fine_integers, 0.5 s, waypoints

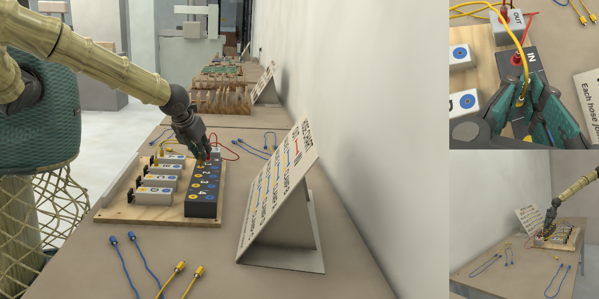R 695 -291 116, 32 51 -80, 85 -53 0, 12. Base. Camera 747 -1374 501, 2 94 -33, 100 -1 3
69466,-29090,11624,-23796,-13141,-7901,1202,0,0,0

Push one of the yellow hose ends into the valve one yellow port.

69493,-28945,9663,-24058,-13272,-7452,798,0,0,-1
